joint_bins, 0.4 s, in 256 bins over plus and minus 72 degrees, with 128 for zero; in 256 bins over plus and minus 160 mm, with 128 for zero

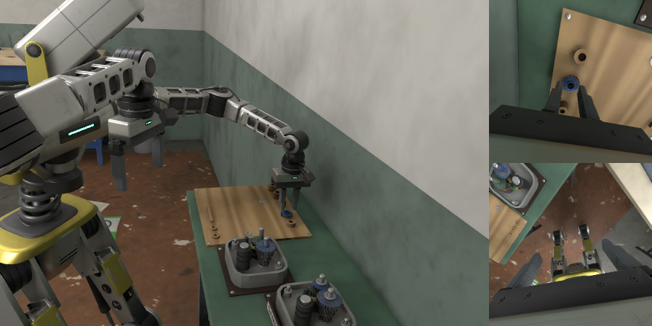R joints 115 24 -81 117 -61 96 -84, 289 -38 288, 0 0 -100, 0 -100 0, 110. L joints 81 59 -95 74 -91 77 -39, 495 406 36, 0 -1 -100, -82 -57 0, 28. Torso joints 391. Base. Camera 719 -609 621, -32 86 -40, 93 37 5

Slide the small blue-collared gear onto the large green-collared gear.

128 128 128 128 128 128 128 255 126 127 128 127 128 125 128 64 128 128 128 128
